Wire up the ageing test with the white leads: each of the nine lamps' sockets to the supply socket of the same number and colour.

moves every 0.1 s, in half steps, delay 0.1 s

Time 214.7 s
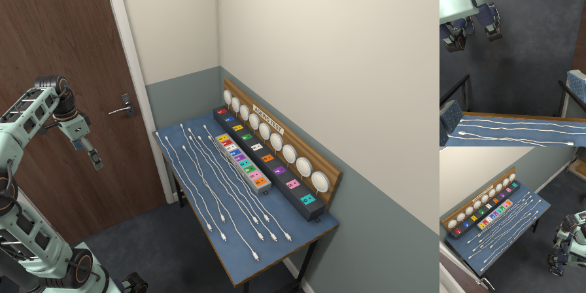C541 R380657416500600501428500570138e380597328

hold
B501501499
B503504498
B506508495
B509512493
B512516490
B515520488
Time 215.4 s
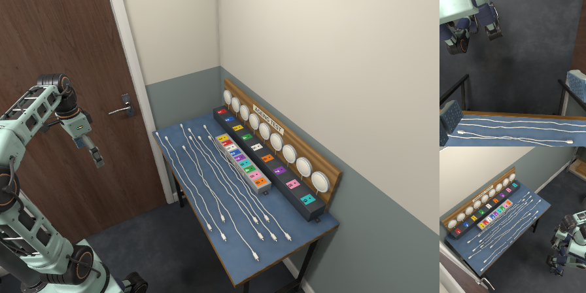C541 R381657419500600501429500571138e379597332

B517523486
B519526484
B522528482
B524531481
B526533480
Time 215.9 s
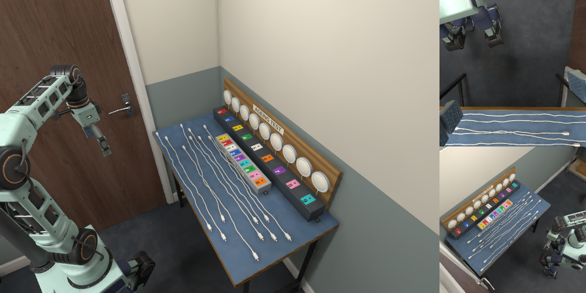C541 R383657435500600501433500574138e377597348

B527535479
B527536478
B528537477
B529538476
B530538476
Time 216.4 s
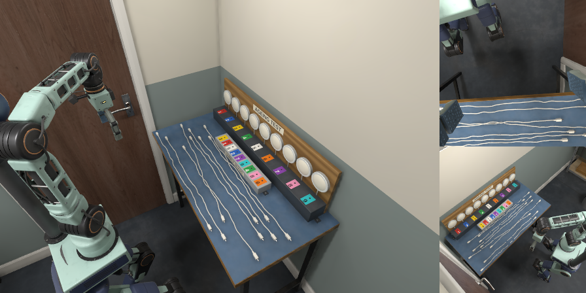C541 R389657457500600501440500580138e376597371

B529537477
B528536478
B527535478
B526534479
B525533480
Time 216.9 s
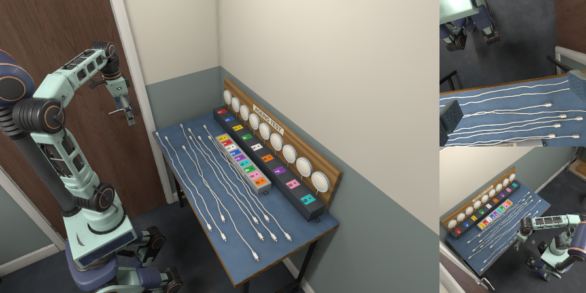C541 R397657481500600501447500585138e377597397

B523531481
B521527483
B519525485
B516521487
B513518489
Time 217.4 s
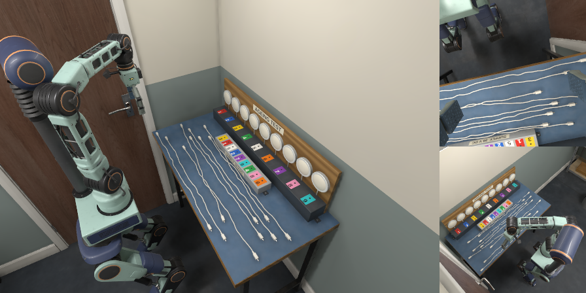C541 R405658500500600500453500588138e379597416

B511515491
B508511493
B505507496
hold
hold
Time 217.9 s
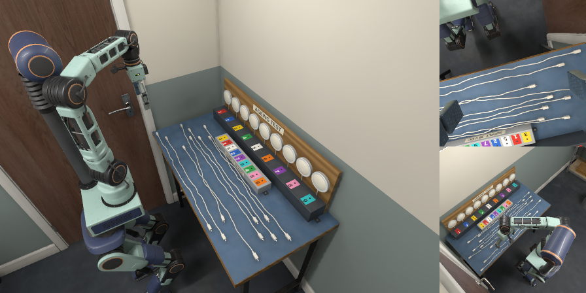C541 R409658507500600500455500589138e380597425

hold
hold
hold
R512512507502510505460
R526526516503518512460
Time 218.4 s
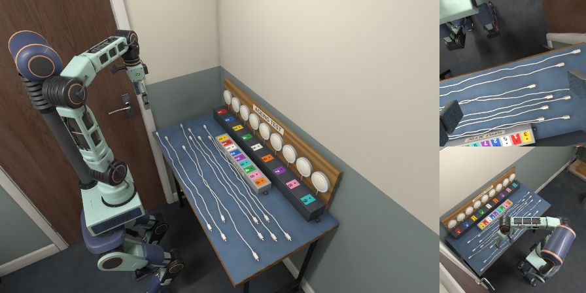C541 R409658507500600500455500589138e380597425

R539542526505526518460
R547552533507530520460
R551556533507532520460
R553558534507532520460
R550556535507532518460
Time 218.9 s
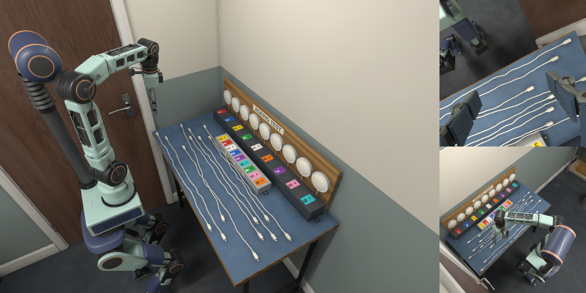C541 R419669514485599507479490597086e385597434

R550558535507534518460
R549558532507532520467
R549556532507532520500
R550556535507532518500
R549558534507532518500
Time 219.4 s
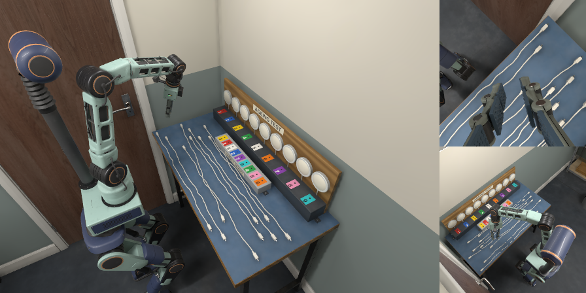C541 R433685523471594519512484598024e396600447

R547558533507532518500
R546558535509534519500
R546558535509534519500
R544558534507532520500
R543560536507532520500
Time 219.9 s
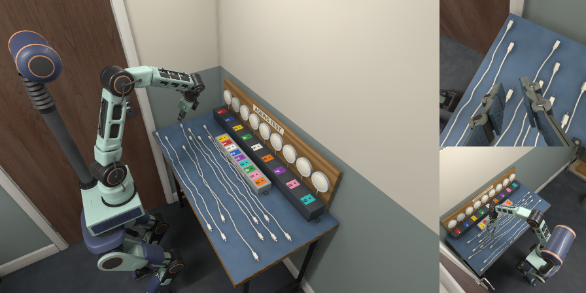C541 R446701533462585536544482588024e410606457

R541560537507534518500
R538560538507534518500
R535560541507532518500
R530562541507532520500
R523562543508534521500
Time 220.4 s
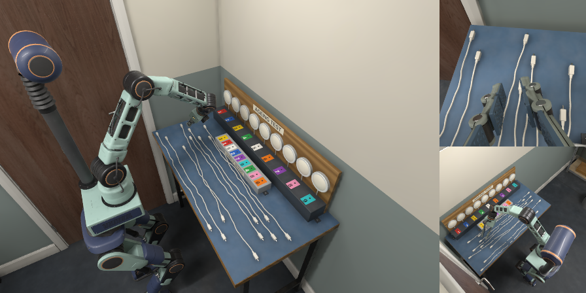C541 R457717543460575552571489570024e424616466

R514556543507534518500
R503548538505532518500e521526518
R496532529505522513500e512518514
R495520517503514508500
R494508508
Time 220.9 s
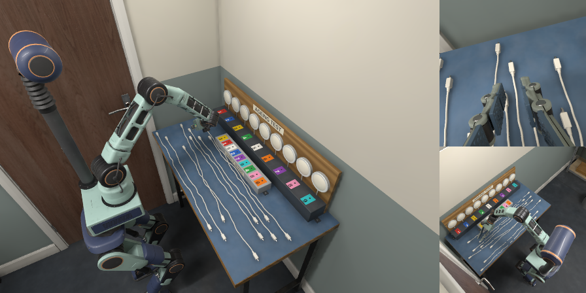C541 R461731553465565567588499547024e433625471

R497502503
hold
hold
R488516519500500500494
R473534538
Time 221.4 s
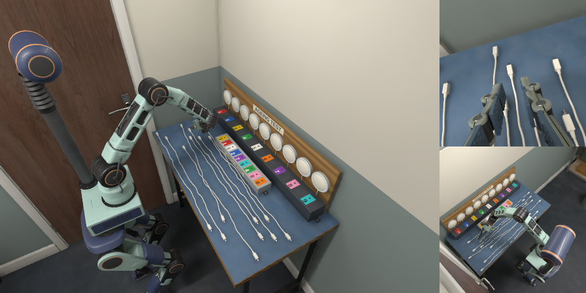C541 R460732554466565568590500545024e433625471

R466542549
R469540546500502500500
R472538545
R475534544
R486524529
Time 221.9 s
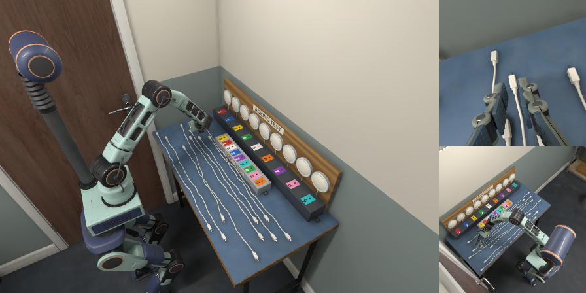C541 R452743567466565568590501544018e434632478

hold
hold
hold
hold
R499504502
R497508503
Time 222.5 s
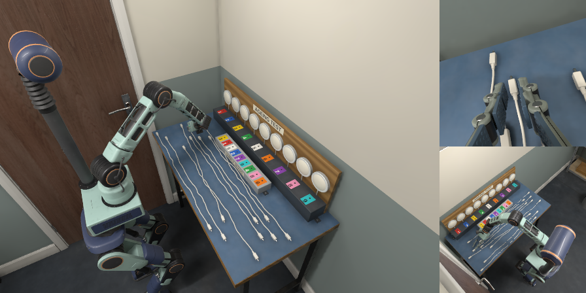C541 R451745569466565568590500544018e434634481

R495510507
R495508507
R496510505
R497510503
R498510506
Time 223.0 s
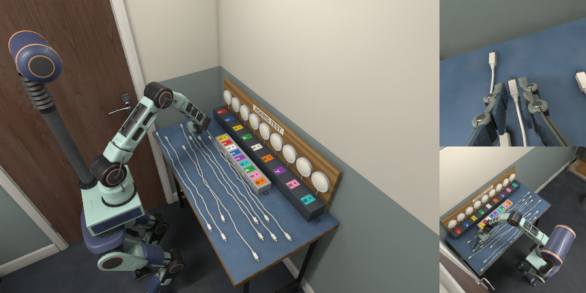C541 R450748571466565568590500544018e435636482

R498508506
R496510505
R496508505
R495510507
R496510505
